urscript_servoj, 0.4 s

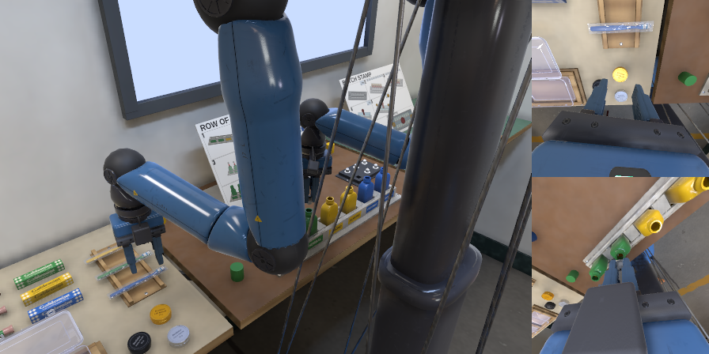R joints -28 -23 130 0 -107 62, 262 -117 160, 0 0 -100, -55 -83 0, 11. L joints 20 -13 120 0 -107 147, 334 308 149, 0 0 -100, -22 -97 0, 45. Torso joints 831. Base. Camera -326 531 710, 66 -57 -49, -66 -75 -2
servoj([-0.4953, -0.4057, 2.2691, 0.0018, -1.8599, 1.0813]) # right
rq_move(225) # right
servoj([0.3504, -0.2258, 2.0970, 0.0003, -1.8662, 2.5657]) # left
rq_move(133) # left
set_torso([0.831])
set_base([0.000, 0.000, 0.0000])

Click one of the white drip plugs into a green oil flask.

servoj([-0.4957, -0.4105, 2.2585, 0.0035, -1.8443, 1.0819]) # right
rq_move(255) # right
set_base([0.000, 0.000, 0.0003])
